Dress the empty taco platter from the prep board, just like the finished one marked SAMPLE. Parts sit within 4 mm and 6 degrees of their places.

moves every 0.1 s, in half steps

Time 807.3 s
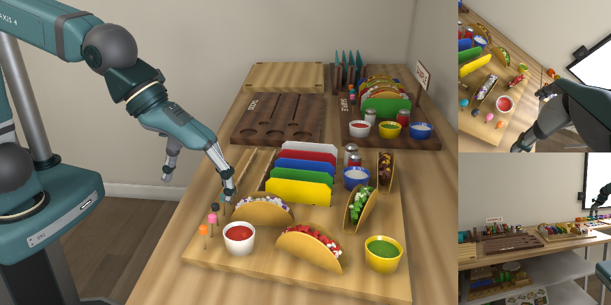C528 R481581380500600499589500455096t515488623i521606624m504606625e376514431

hold
R500496500
R500486500e500486500
R500474500e500472500
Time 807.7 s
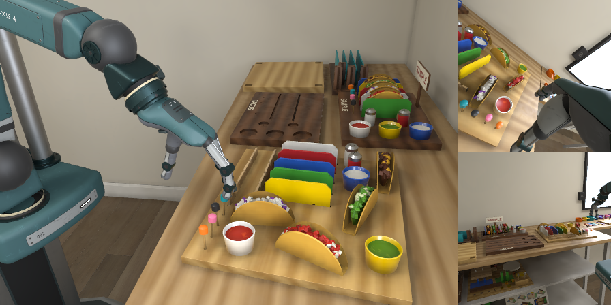C528 R481579380500600499589500455096t515488623i521606624m504606625e376513431

R500462500e500462500
R500452500e500460500
R500450500e498458500
R500454500e500458500
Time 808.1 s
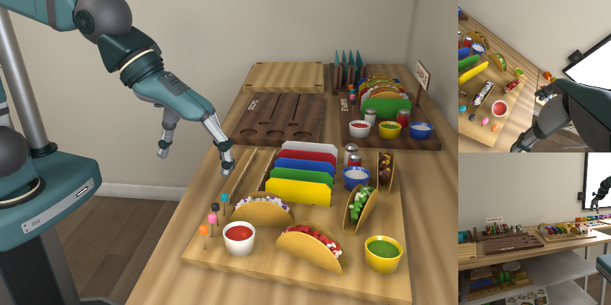C528 R481570380500600499589500455096t515488623i521606624m504606625e376504431

R500458500e500458500
R500460500e500458500
R500460500e500458500
R500458500e500458500
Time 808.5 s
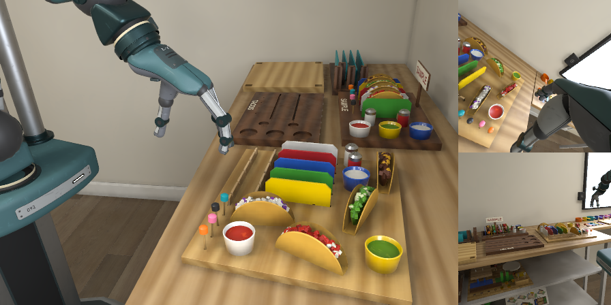C528 R481559380500600499589500455096t515488623i521606624m504606625e376495431

R500460500e500458500
R500460500e500458500
R500458500e500458500
R500456500e500458500
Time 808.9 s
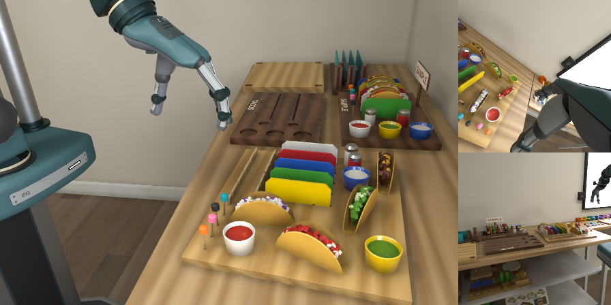C528 R481551380500600499589500455096t515488623i521606624m504606625e376486431

R500460500e500458500
R500470500e500458500
R500482500e502468498
hold
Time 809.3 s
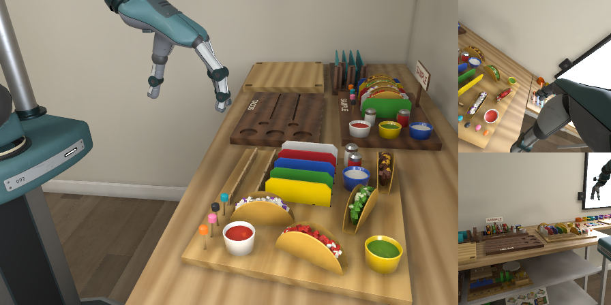C528 R481544380500600499589500455096t515488623i521606624m504606625e376477431

hold
hold
hold
hold
R491504484500504500500t500508501i500493501m500492500
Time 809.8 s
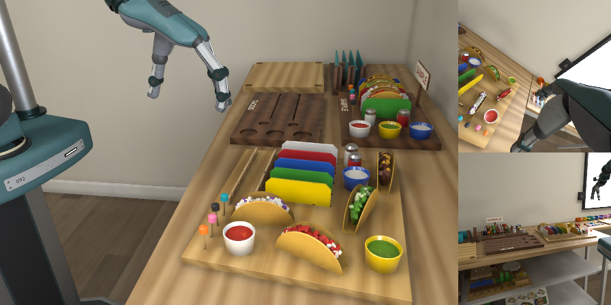C528 R481544380500600499589500455096t515488623i521606624m504606625e376477431

R481512468500508500500t500512501i500488501m500488500
R468520448500514500500t500513501i500486501m500488500
R455528429500518500500t500512500i500489500m500488500
R447534418500522500500t500512500i500489500m500488500
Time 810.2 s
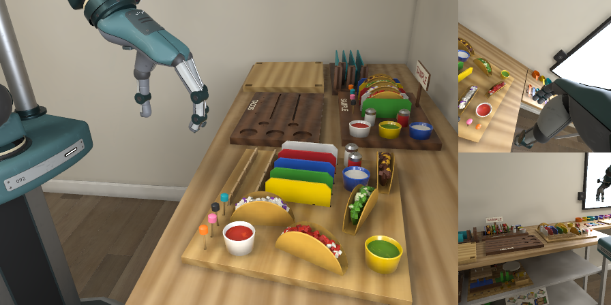C528 R474548370500600499584500446074t515503625i521590626m504592625e376477430

R442536415500524500500t500512500i500489500m500488500
R438536414500524500500t500512500i500489500m500488500
R431536415500522502500t500511500i500488500m500488500
R427534418498522502500t500509500i500488500m500488500
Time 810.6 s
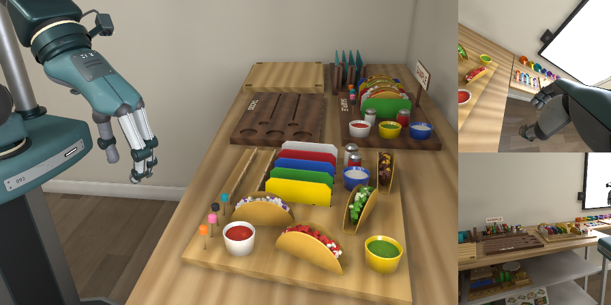C528 R462556352500600500573500432044t515517625i521576626m504577625e376477427

R422534422498524500500t500509500i500487500m500488500
R417534427500524500500t500510500i500494500m500493500
R413534430500524500500t500509500i500494500m500494500
R410532434498524500500t500504500
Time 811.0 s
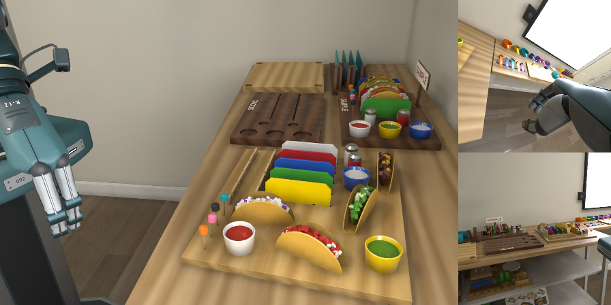C528 R447563339500600500561500421024t515527625i521565626m504566625e376478423

R407532439498524502500t500502499i500496499m500498499
R404532447500524502500t501508498i500494498m500496499
R401532450500524502500t500501500i500501500m500499500
R396532454500524502500
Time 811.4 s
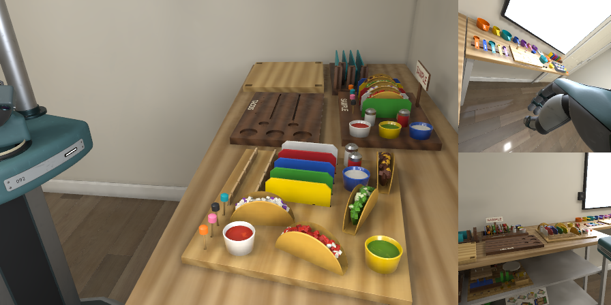C528 R425571325500600500544500410012t516534624i521560625m504561625e375478420

R395530460500524502500i500503501
R392530467498524500500m500501500
R391530473498526500500
R390530479500524502500
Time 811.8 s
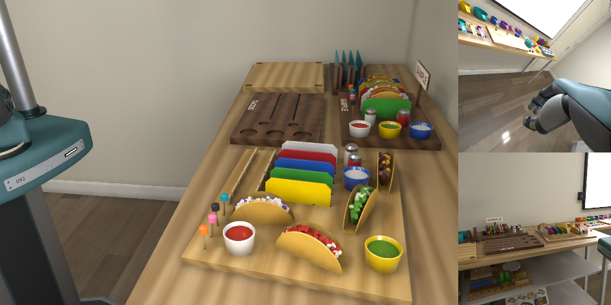C528 R403578318501600500526499403017t515531624i521563626m504563625e372478417

R389528483500524502500
R386528489500526500500
R387526495500526500500
R386526501500524502500
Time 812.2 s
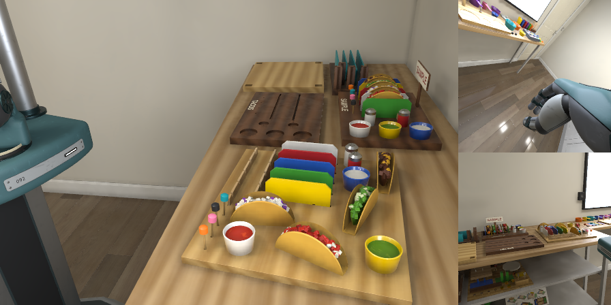C528 R380584316501600500507500400017t515531624i521563626m504563625e369479415

R387526507500524502500
R388526515500526502500
R387524519500526500500
R388524525500526500500
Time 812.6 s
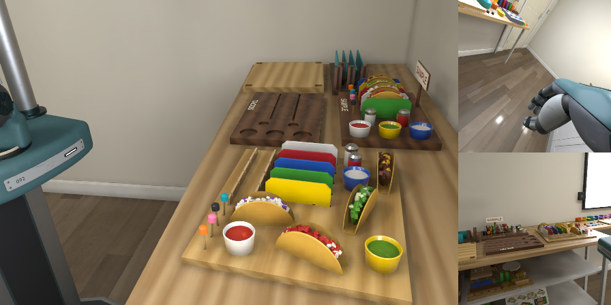C528 R357590319500600500488500401017t515531624i521563626m504563625e365479414

R389522532500526502500
R392522540500526502500
R395520545502526500500
R398518551502528500500
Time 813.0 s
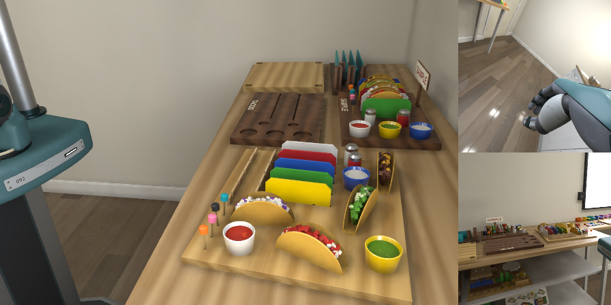C528 R335595327500600500468500405017t515531624i521563626m504563625e360479414

R399516556500528502500
R405516559500526502500
R415514556500524502500
R433510545500520502500
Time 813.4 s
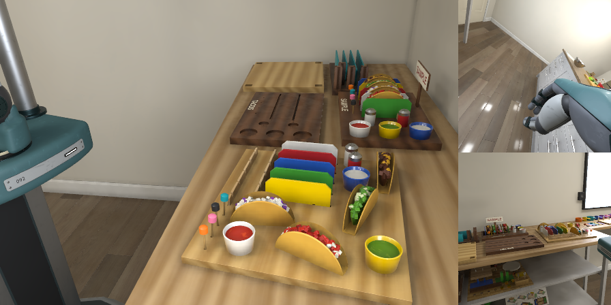C528 R316598338500600499450500414017t515531624i521563626m504563625e356479416

R454506531502512500500
R475502518502506500500
hold
R495500503
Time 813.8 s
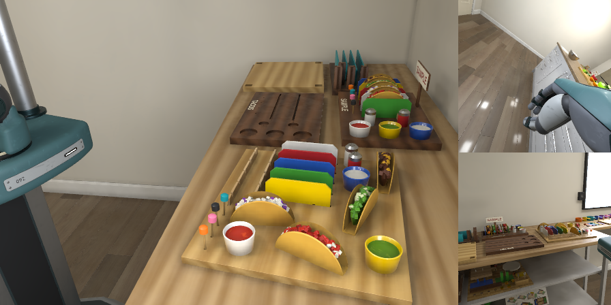C528 R310599342500600500445500417017t515531624i521563626m504563625e355479416

hold
hold
hold
B500500501
B501500505
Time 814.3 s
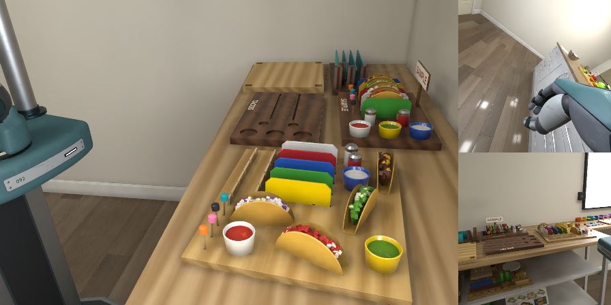C528 R310599342500600500445500417017t515531624i521563626m504563625e354479416

B502500512
B504500519
B505500524
R502500498 B506500530
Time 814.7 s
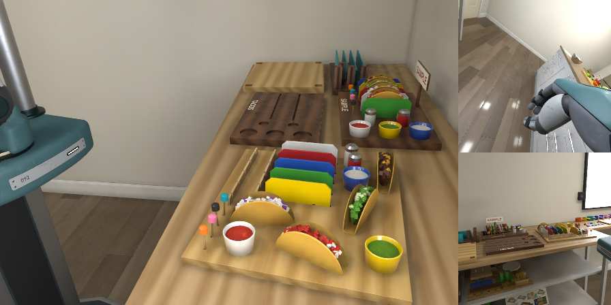C528 R316599340500600500449500414017t515531624i521563626m504563625e357479416

B506500535
B507500541
B509500546
B510500551
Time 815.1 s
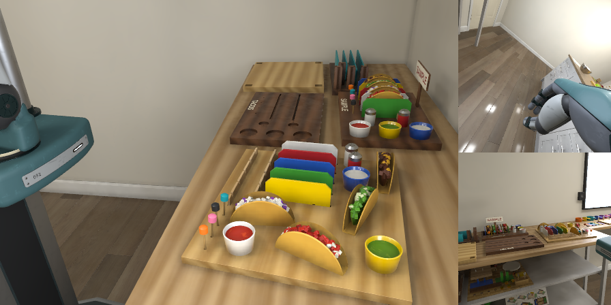C528 R332599334500600500460500408017t515531624i521563626m504563625e363479415

B511501556
B511501560
B512501563
B513501567
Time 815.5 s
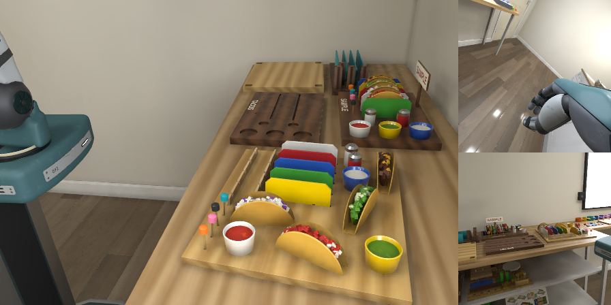C528 R357599330500600500477500403017t515531624i521563626m504563625e373479415

R502500500 B514501571
B514501574
B514501576
B515501579
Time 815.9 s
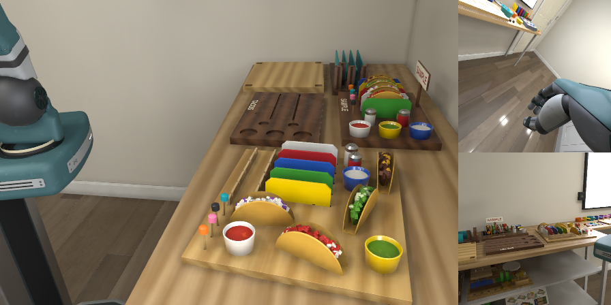C528 R388599332500600500500500400017t515531624i521563626m504563625e384479418

B516501581
B516501583
B516501583
B516502584
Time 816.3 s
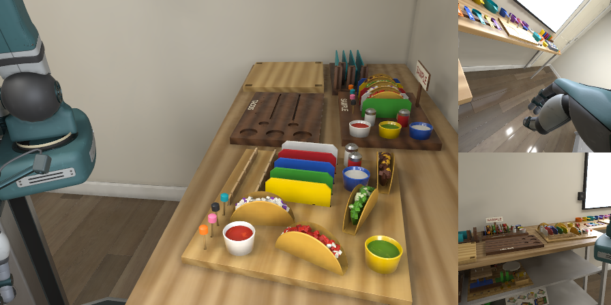C528 R421599342500600500525500403017t515531624i521563626m504563625e396479424

B516502585
B515502583
B515502581
B515502580
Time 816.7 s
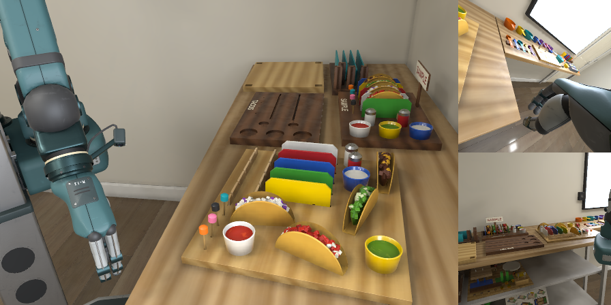C528 R448599357500600500547500411017t515531624i521563626m504563625e406479433

B515502578
B515502576
B515502574
B514501571
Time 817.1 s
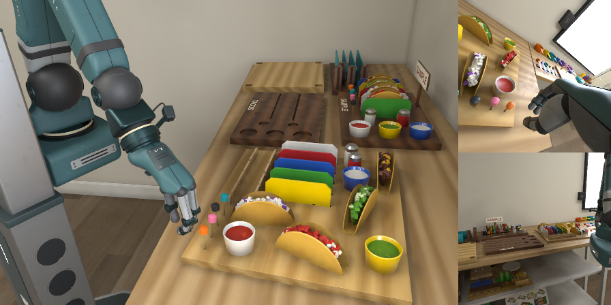C528 R472599381500600500567500425017t515531624i521563626m504563625e413479443

B513501568
B512501566
B511501562
B510501557
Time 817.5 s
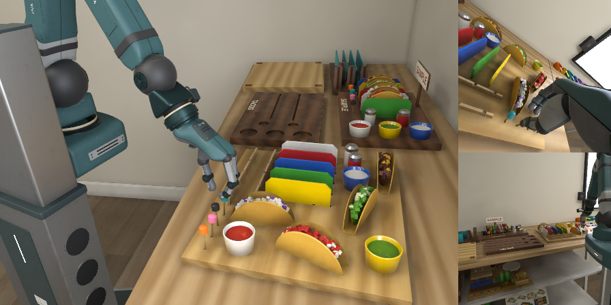C528 R489599407500600500582500443017t515531624i521563626m504563625e416479453

B510501552
B509501547
R500500500 B508501542
B507501537
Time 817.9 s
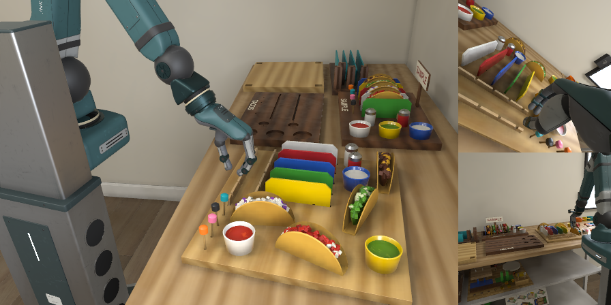C528 R496599426500600500590500455017t515531624i521563626m504563625e418479461

B505501532
B504501526
B504501520
B503501514
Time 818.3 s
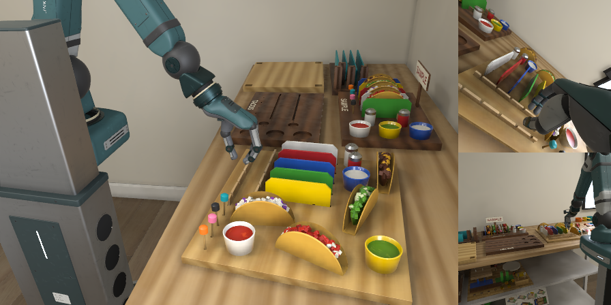C528 R499599436500600500593500462017t515531624i521563626m504563625e418479465

R500500500 B501501508
hold
B497501501
B495501501
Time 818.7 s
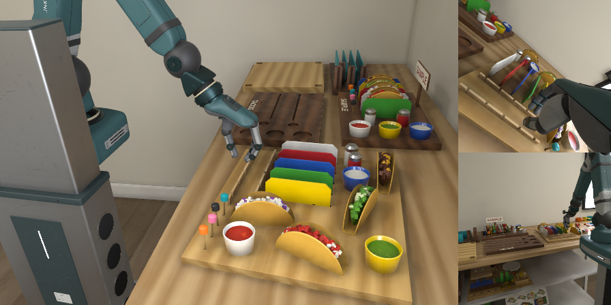C528 R499599438500600500593500464017t515531624i521563626m504563625e418479465

hold
hold
hold
hold
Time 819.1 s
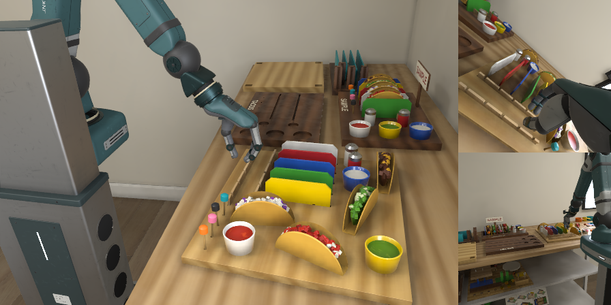C528 R499599438500600500593500464017t515531624i521563626m504563625e418479465

hold
hold
hold
R499514508500498500500 B500500500
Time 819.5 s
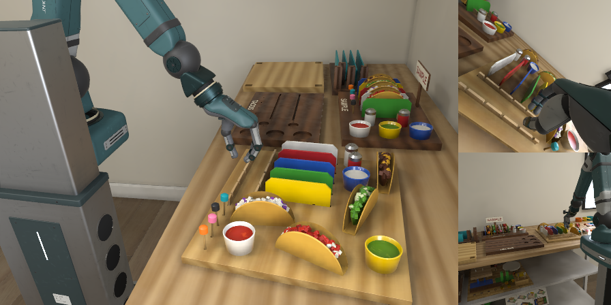C528 R499599437500600500593500464017t515531624i521563626m504563625e418479465

R499532516500496500500
R500554526500494500500
R500566533500492500500
R500560522
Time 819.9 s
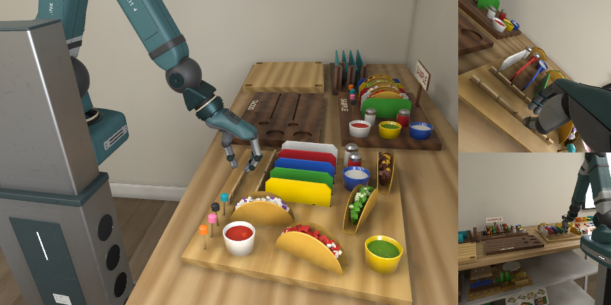C528 R499608442500600500595500468017t515531624i521563626m504563625e426482463

R500544510
R499522504
R500506502
hold
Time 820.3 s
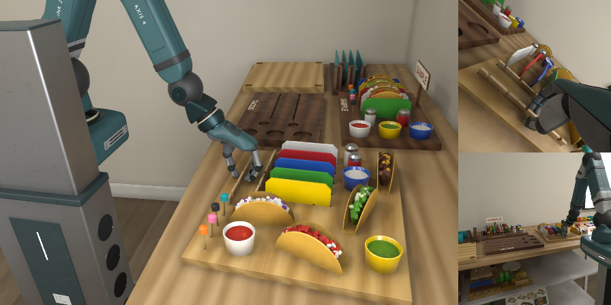C528 R499616444500600500595500469017t515531624i521563626m504563625e432485461

hold
Rt500508500i500494500m500494500
hold
Ri500494500m500494501
Ri500496500m500496500
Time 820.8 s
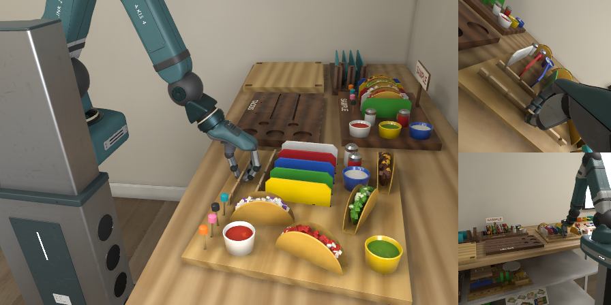C528 R499616444500600500595500469006t515537625i521558626m504558625e432485461

hold
Rt500503500i500497499m500497499
Rt500504499i500496498m500496498
Rt500506498i500496498m500495498
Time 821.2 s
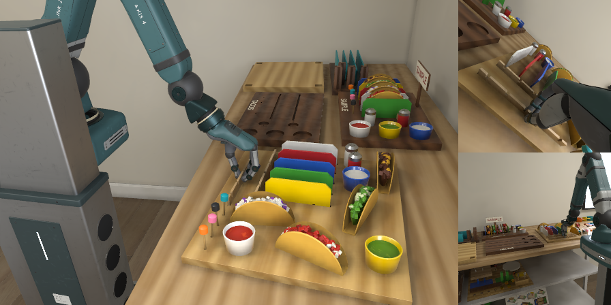C528 R499616444500600500595500469002t515538625i521555625m504555626e432485461

Rt500507498i500495498m500495498
Rt500508497
Rt500509497i499496499
hold
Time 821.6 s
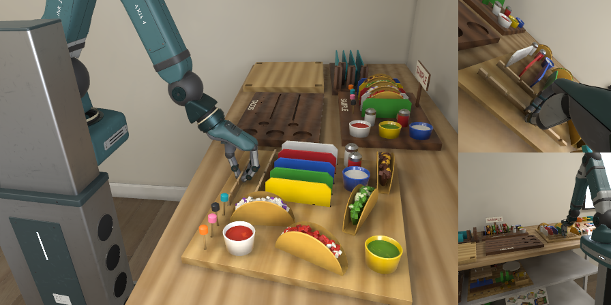C528 R499616444500600500595500469001t515538625i522554625m504554625e432485461

hold
R500494500
R500484500
R498472500
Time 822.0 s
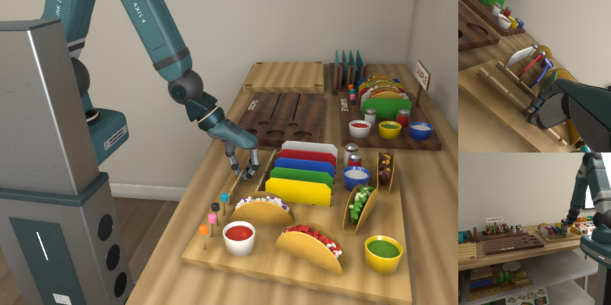C528 R499614444500600500595500469001t515538624i521554625m504554625e430484462

R500462500500500500500
R508456499
R521452497500498500500
R536444494500496502500
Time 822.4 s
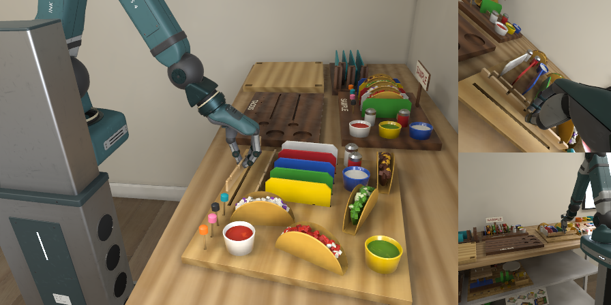C528 R501605443500600500595500470001t515538624i521555626m504554625e423481464

R550438492500496502500
R567452489500496502500
R577472487500494502500
R579488487498494502500
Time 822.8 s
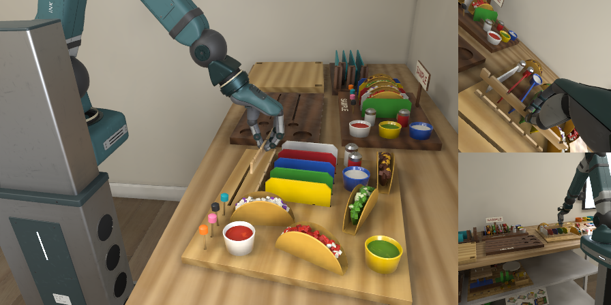C528 R513595441498600499596502472001t515538624i521555626m504554625e425482464

R573496490
R552500495500496500500
R535500496
R516500499
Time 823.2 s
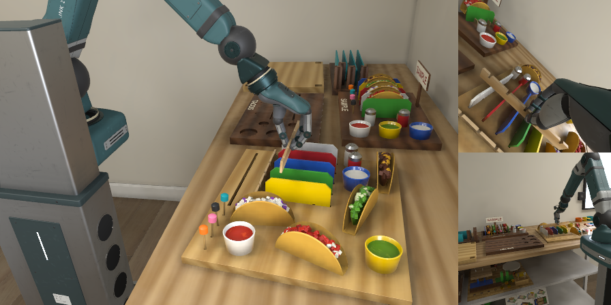C528 R526594439497600498597503476001t515538624i521555626m504554625e434486462

hold
R500500500
hold
B501500500
